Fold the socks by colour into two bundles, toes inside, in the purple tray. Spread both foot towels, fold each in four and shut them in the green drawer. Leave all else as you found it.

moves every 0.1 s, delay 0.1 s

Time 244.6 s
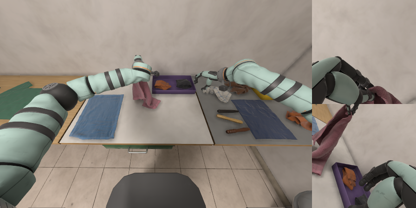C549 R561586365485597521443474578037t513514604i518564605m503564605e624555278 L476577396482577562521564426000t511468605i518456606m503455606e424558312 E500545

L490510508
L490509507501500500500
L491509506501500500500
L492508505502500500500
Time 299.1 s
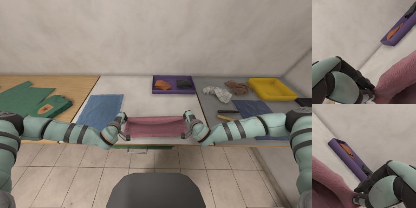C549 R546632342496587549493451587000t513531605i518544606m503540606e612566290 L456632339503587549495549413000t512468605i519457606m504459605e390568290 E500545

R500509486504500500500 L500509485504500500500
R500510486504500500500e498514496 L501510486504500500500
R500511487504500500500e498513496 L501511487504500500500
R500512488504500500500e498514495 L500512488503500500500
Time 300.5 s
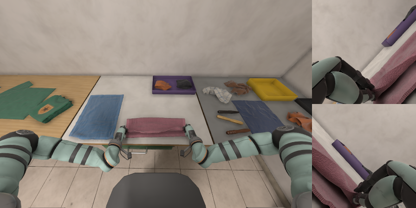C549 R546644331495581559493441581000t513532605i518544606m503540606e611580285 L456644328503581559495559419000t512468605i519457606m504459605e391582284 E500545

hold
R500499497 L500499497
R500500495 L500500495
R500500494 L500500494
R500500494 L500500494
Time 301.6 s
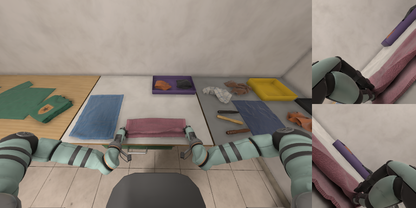C549 R546645329495581559493441581000t513532605i518544606m503540606e611581284 L456645326503581559495559419000t512468605i519457606m504459605e391583283 E500545

hold
R501499500
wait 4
R500498499t506540474i496470482m503484490 L500498499t507459474i495529482m501513492
R500497498t503528485i498481490m501494494 L500497498t504472485i497518491m500505496
Rt501504497i499504499m500510499 Lt501496497i499497499m500490500
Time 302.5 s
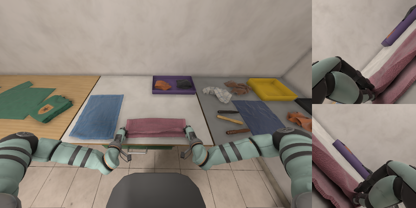C549 R547645329495581559493441581000t513532605i518544606m503540606e611581284 L456645326503581559495559419000t512468605i519457606m503459605e391583283 E500545

R500497499t500487500i499512499m500518500 L500497499t500513500i500483501m500481501
R500497499t500483500i500518499m501519500 L500497499t501516499i499480500m501482500
R500497499t500481500i500517498m502516499 L500497499t501518500i499480498m500486500
R500496498t500491500i500509500m502507500 L500496498t501508500i499492499m500494500
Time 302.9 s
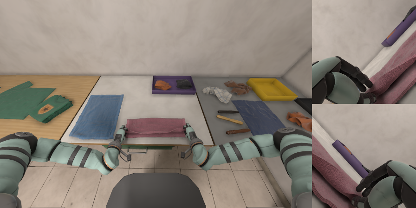C549 R547644329495581559493441581023t513521604i517557605m502557605e612580284 L456644326503581559495559419025t513479604i518442606m504441605e391583283 E500545

R500495497t500498500i500502500m501502500 L500495497t500502500i500499499m500498500e500497503
R500494493499499500500e502495502 L500494494499501500500
R501492490498499500500t500502500 L500492491498501500500i500502500m500501500
R501489488497498500500i500499500 L500489489497502500500t500499500
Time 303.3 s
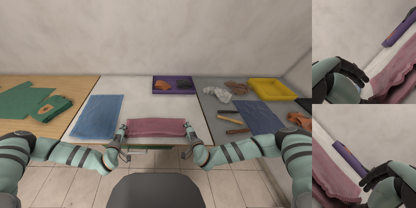C549 R547642327495582558493442581033t513516604i517562605m503562605e613578284 L456642324504582558495558419033t513484604i518438605m504438605e390581283 E500545

R502488489496497499500 L500488490496503500500
R503486495494496499500 L499486495493504500500
R502483500491495499500 L498484501491504501500
R502481504488494498500e506462509 L497482505489504502500e494465510
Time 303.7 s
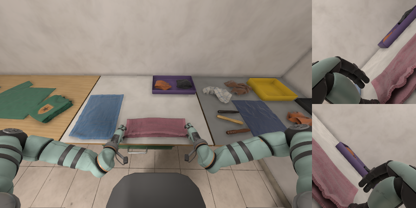C549 R547637324493586550488449585032t513517604i517562605m503562605e617569285 L456637321506586550490551414032t513483604i517439605m503439605e386572284 E500545

R503481505487493497500e504457509 L497481507487505502500
R503481504488494497500 L498481506488505502500
R502483503490495498500 L499483504490504501500
R501490501494497499500 L499489502494502501500
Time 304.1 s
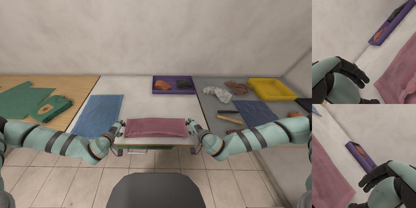C549 R549629325493594533478466591032t513517604i517561605m503562605e619553286 L455630323506594534483534408032t513483604i517439605m503439605e384556287 E500545

hold
hold
hold
hold
R505497502499499500500 L506498501499504500500t500502500i500498500m500498500
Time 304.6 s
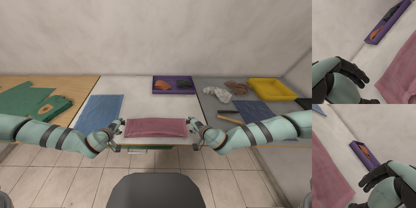C549 R549628325493595530476469592032t513517604i517561605m503562605e619551286 L455628324506595530481531407032t513483604i517439605m503439605e384555287 E500545

R511495504499498500500 L512498502498509500500
R514493505499498499500 L514497504497511501500
R515493506498498499500 L515497505496512501500
R516493507497497499500e505482492 L516497505496513501500e509486511
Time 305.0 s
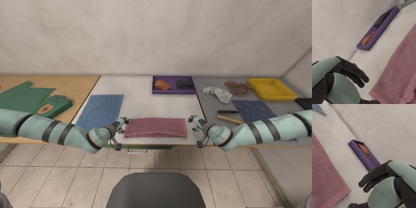C549 R554626328492596527473472592032t513517604i517561605m503562605e622546283 L461628326509596525467526409035t513484604i517437605m503437605e386551290 E500545

R517493508498497499500e505482491 L517497505497514501500e511487512
R517492508498498500500 L518497505496515502500e513486513
R518492509497498499500 L519497505496515502500e516484515
R519492509497497499500 L521497505496515502500e519486516
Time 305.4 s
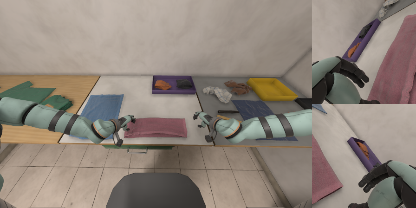C549 R562623332493597523469476592032t513517604i517561605m503562605e624538278 L469627328511598517447520418035t513485604i517437605m503437605e392545296 E500545

R519492509497497499500 L522497506497516503500
R520492508497497499500 L523497506497516503500
R520492509498497499500 L524498505497515502500
R519493509498498499500 L525498504497514502500
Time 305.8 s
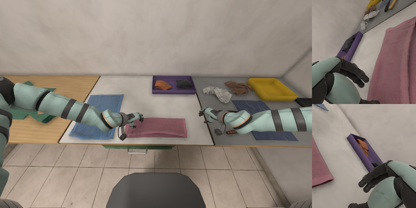C549 R571621336493598518464480591032t513517604i517561605m503562605e626533273 L479627331510599510428514432035t513485604i517437605m503437605e401539303 E500545

R519493509498498499500 L526498504497514503500
R521493508497497498500 L529499505498515503500
R522493509497497498500 L533500505498515502500
R523493510498497499500 L538502504499515503500
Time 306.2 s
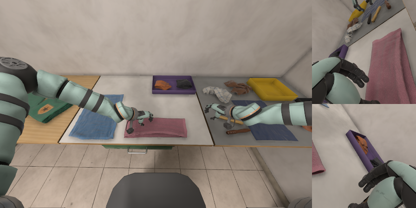C549 R580618340494599514460485590032t513517604i517561605m503562605e626528271 L493627333507600504414508450035t513485604i517437605m503437605e417534310 E500545

R524493510498497499500 L542503504499515503500
R525493509497498498500 L545504504499516503500
R524493509497498498500 L545505503499515503500
R523494509498497498500 L544506503500514502500
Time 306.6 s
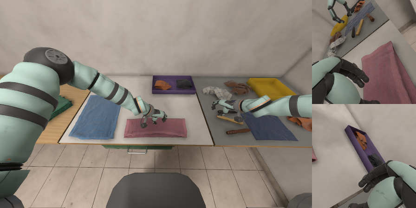C549 R591616344495599510456489589032t513517604i517561605m503562605e624523271 L512630335502600500404502472035t513485604i517437605m503437605e443531314 E500545

R521494509498497498500 L542507503500513502500
R517494508498498499500 L538507502500511501500
R514494506498498499500 L533507502500509500500
R511495505498498498500 L527509501500506500500
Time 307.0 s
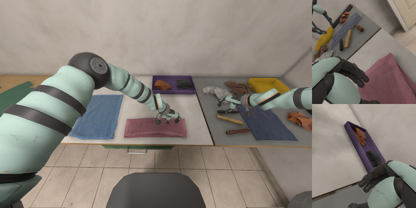C549 R600614348496600507452492588032t513517604i517561605m503562605e621521274 L529634336500600499401500489035t513485604i517437605m503437605e463536312 E500545

R508495504498498498500e497501505 L523511501501505500500e523522494
R506496504 L521512501501504500500
R506496503499499499500 L519513501501503499500
R506497502499499499500 L517512500501503499500
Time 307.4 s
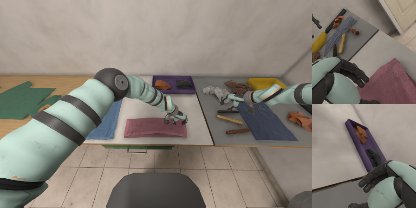C549 R604613350498600504450495586032t513517604i517561605m503562605e621521276 L540640337500600500400500496035t513485604i517437605m503437605e473545309 E500545

R504497502499499499500 L514510499500503500500e512523493
R502497501 L507505499
hold
hold
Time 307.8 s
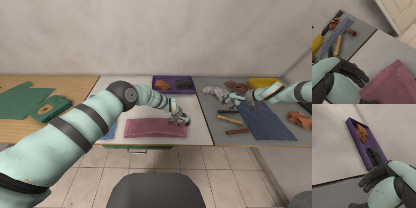C549 R605613351498600503449497586032t513517604i517561605m503562605e620521276 L544643337499600499400499499035t513485604i517437605m503437605e476551307 E500545

hold
L499498499
hold
R498498498
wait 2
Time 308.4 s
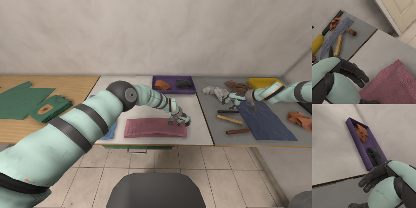C549 R605613351498600503449497586032t513517604i517561605m503562605e620521276 L544643337500600500400500499035t513485604i517437605m503437605e476551307 E500545

hold
L498501499
L498505498501500499500
L498507498
L497508498e497513500
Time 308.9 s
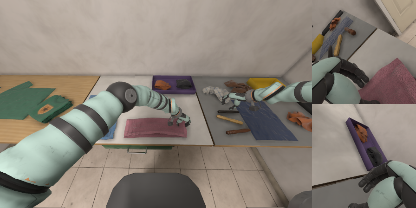C549 R605613351498600503449497586032t513517604i517561605m503562605e620521276 L543645337500600500400500499035t513485604i517437605m503437605e475553307 E500545

L497508498e497513500
L497506498e499510499
Le500506499
hold
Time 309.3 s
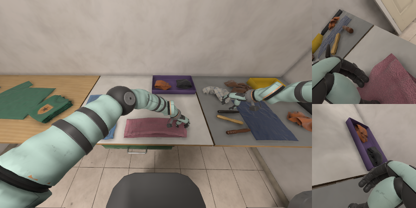C549 R605613351498600503449497586032t513517604i517561605m503562605e620521276 L543648337501600500400501499035t513484604i517437605m503436605e474556307 E500545

L499501498
Li501500501
Lt500498500i501502500m500503500
L498501498t500495500i500504500m500505500
L497501498i500505500
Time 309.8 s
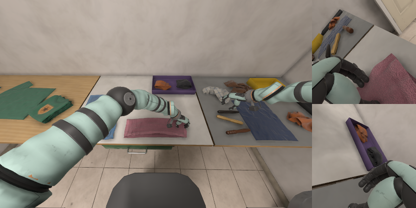C549 R605613351499600503449497586032t513517604i517561605m503562605e620521277 L543648337501600500400501499034t513484604i518437605m503437605e474556307 E500545

Lm500505500
L497501498t500496500i500504500m500505500e497505501
L496501499t500496500i500505500e495505501
L496501499i500505500m500505500e497504500
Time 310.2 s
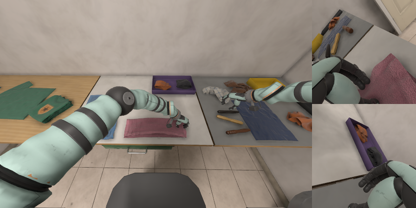C549 R605613351499600503449497586032t513517604i517561605m503562605e620521277 L542648337501600500400501499026t512481604i518442605m503443605e472556308 E500545

L496501499t500496500i500505500m500504500e497504500
L496501498t500496500i500506500m500504500e497504501
L496501498t500496500i500506500m500504500
L496501499t500496500i500506500m500504500
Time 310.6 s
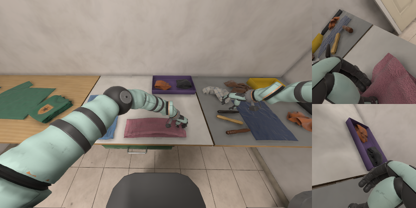C549 R605613351499600503449497586032t513517604i517561605m503562605e620521277 L541648337501600500400501499017t512477604i518447606m504447605e471556309 E500545

L496501499t501496500i500507499m500504500
L496501499t501496500i500507499m500504500
L496502499t500495500i500507499m500505500
L496502499t500495500i500506500m500505500
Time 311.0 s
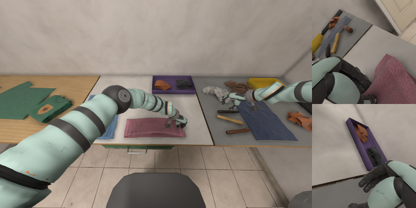C549 R605613351498600503449497586032t513517604i517561605m503562605e620521277 L540648337501600500400501499010t512474605i518452606m504451605e470556309 E500545

L495502498t500494500i500502500m500505500
Lt501491497i499508497m500504498
Lt503474489i498519491m500510495
Lt506461478i497528485m501516492
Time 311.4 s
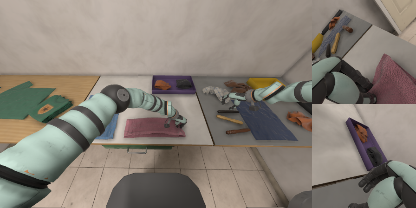C549 R605613351498600503449497586032t513517604i517561605m503562605e620521277 L540648337501600500400501499006t512473605i518456606m503453606e469556310 E500545

Lt507458474i497529482m501516491
Lm502515492
hold
hold
L497495499500500499500t507459475m502515492
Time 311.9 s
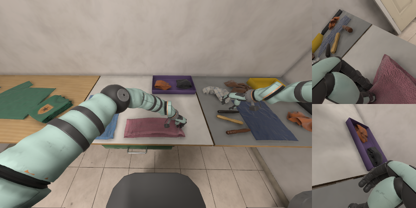C549 R605613351499600503449497586032t513517604i517561605m503562605e620521277 L540648337501600500400501499002t512470604i518456606m502455605e470556310 E500545

L496489499500500498500
L495484499500500497500
L495481498500501496500m502516491
L493480498500501496500
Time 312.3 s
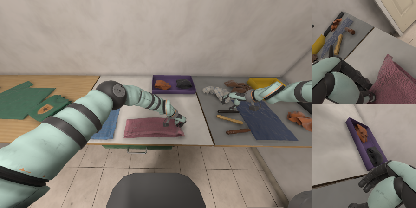C549 R605613351498600503449497586032t513517604i517561605m503562605e620521276 L538643336504600500400504499002t512470604i518456606m503455606e464551311 E500545

L492481498500500496500
L491482499500500495500
L490483499500500495500
L490485499500500496500
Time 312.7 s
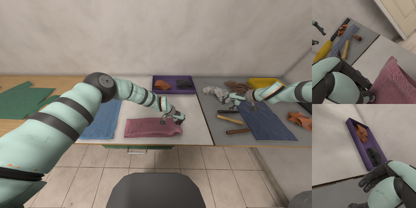C549 R605613351498600503449497586032t513517604i517561605m503562605e620521276 L535635336511599501401511499002t512470604i518456606m503455606e456547314 E500545

L492487499500500497500
L495491498
hold
hold
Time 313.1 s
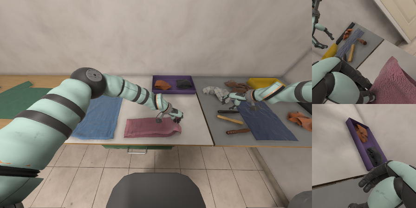C549 R605613351499600503449497586032t513517604i517561605m503562605e620521276 L533631336514599501401514499002t512470604i518456606m503455606e452545314 E500545

hold
hold
hold
L498499499
hold
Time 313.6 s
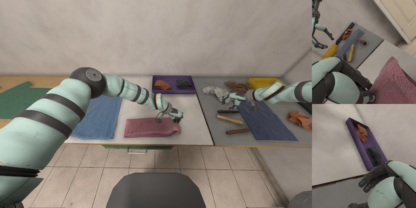C549 R605613351498600503449497586032t513517604i517561605m503562605e620521276 L533631336514599501401514499002t512470604i518456606m503455606e452545314 E500545

hold
hold
L492492499500500498500
L484485499500500496500
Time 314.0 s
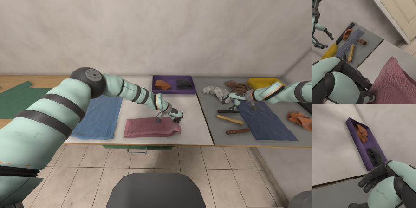C549 R605613351498600503449497586032t513517604i517561605m503562605e620521276 L531630336515599501401515499002t512470604i518456606m503455606e450544315 E500545

L479481499500500495500
L477480499500500494500
L477481499500500494500
L478483499500500494500
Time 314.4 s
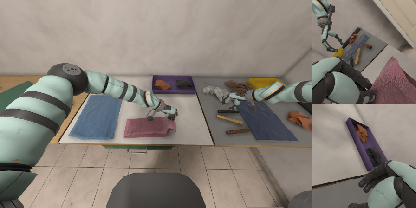C549 R605613351499600503449497586032t513517604i517561605m503562605e621521276 L523622336523597501403523499002t512470604i518456606m503454606e436542315 E500545

L478486499500500494500
L478489499500501494500
L478490499500501495500i496531481
L478491499500500495500
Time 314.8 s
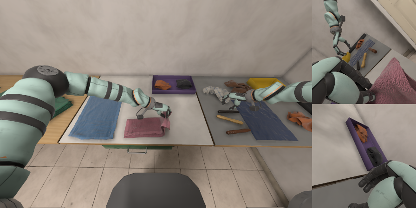C549 R605613351498600503449497586032t513517604i517561605m503562605e620521276 L514617336531595501405531499002t512469604i518456606m503454606e422543312 E500545

L478492498499500495500
L478493499500500495500
L477495499500500494500
L476497499500500494500
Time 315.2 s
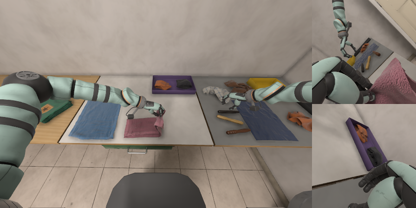C549 R606613351498600503449497586032t513517604i517561605m503562605e621521276 L504615336539592501408539499002t512469604i518455606m503454606e410546308 E500545

L475499499500500495500
L474501499500501495500
L473504499500501495500
L473505499500500495500
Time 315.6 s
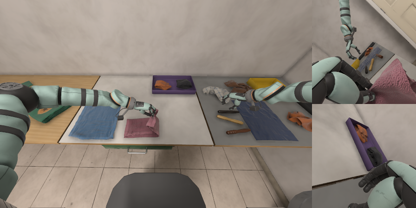C549 R606613351498600503449497586032t513517604i517561605m503562605e621521276 L493616337545589501411545500002t512469604i518455606m503454606e400552302 E500545

L473506499500500495500
L473507499500500496500
L474508499500500496500
L476508499500500496500t506460475
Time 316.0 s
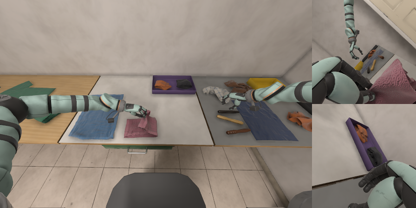C549 R606613351499600503449497586032t513517604i517561605m503562605e621521276 L482619337551586501414551500002t512469604i518455606m503454606e393557296 E500545

L478508499500500496500
L480509499500500496500
L481510499500500496500
L483511499500500496500
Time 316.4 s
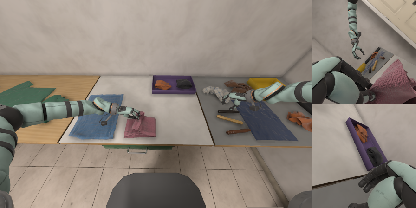C549 R606613351499600503449497586032t513517604i517561605m503562605e621521276 L473624337556583501417556500002t512469604i518455606m502454607e390562292 E500545

L484511499500500496500
L484512499500500497500
L483513499500500497500
L483515499500500497500
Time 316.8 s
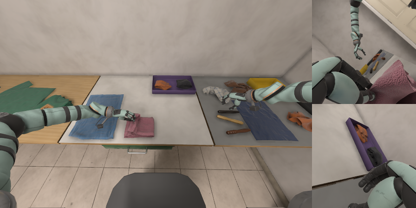C549 R606613351499600503449497586032t513517604i517561605m503562605e621521276 L466629337561579501421561499002t512469604i518455606m502454607e389567289 E500545

L483518499500500497500
L483520499
L484520499500500498500
L486518498
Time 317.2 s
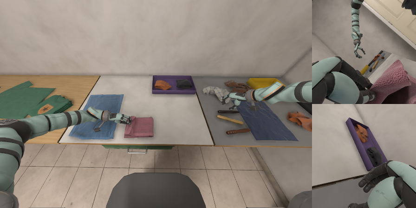C549 R606613351499600503449497586032t513517604i517561605m503562605e621521276 L458638337564577501423564499002t512469604i518455606m502454607e390574288 E500545

L492510499501500499500
hold
hold
hold
hold
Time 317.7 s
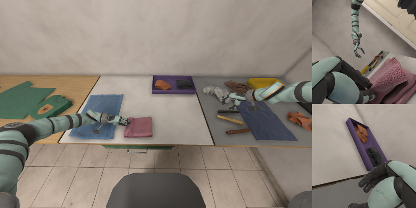C549 R606613351499600503449497586032t513517604i517561605m503562605e621521276 L457641337564576501424564500002t512469604i518455606m502454607e391576288 E500545

hold
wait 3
L508492499500500501500
L516486499499500502500
L519482499499500503500
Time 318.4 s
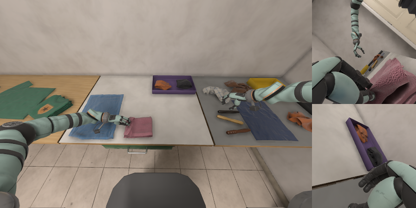C549 R606613351499600503449497586032t513517604i517561605m503562605e621521276 L460639337563578501422563499002t512469604i518455606m502454607e391574288 E500545

L521480499500500503500
L522481498500500503500
L523482498499500503500
L524483499500500502500
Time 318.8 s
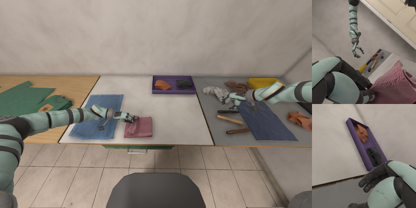C549 R606613351499600503449497586032t513517604i517561605m503562605e621521276 L470631337559581500419559499002t512469604i518455606m502454607e391568291 E500545

L525484499500500502500
L526485499500500502500
L526486499500500502500
L524488499500500502500
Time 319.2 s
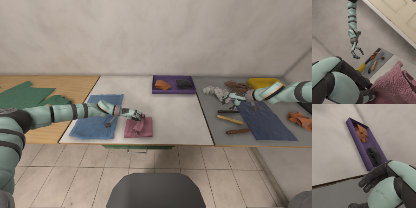C549 R606613351499600503449497586032t513517604i517561605m503562605e621521276 L481625337556583500417556499002t512469604i518455606m502454607e394564295 E500545

L520490499
L511493499
hold
L499498499
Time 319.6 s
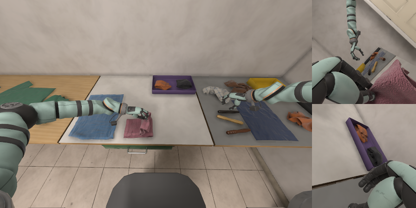C549 R606613351499600503449497586032t513517604i517561605m503562605e621521276 L487623337555584500416555499002t512469604i518455606m502454607e396563297 E500545

hold
hold
L500499499500500501500
hold
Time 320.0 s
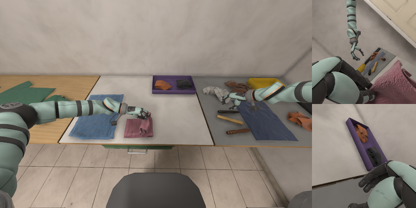C549 R606613351499600503449497586032t513517604i517561605m503562605e621521276 L487623337555584500416555499002t512469604i518455606m502454607e396563297 E500545

hold
hold
L493502499500500499500
L488505498500500498500
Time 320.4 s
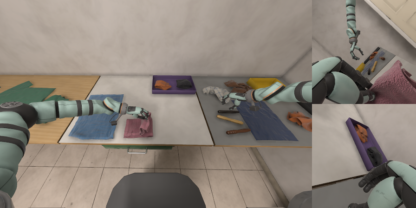C549 R606613351499600503449497586032t513517604i517561605m503562605e621521276 L486623337555584500416555499002t512469604i518455606m502454607e396563297 E500545

L485507498501500497500
L483508498501500497500
L483509498500500497500
L483509499500500497500
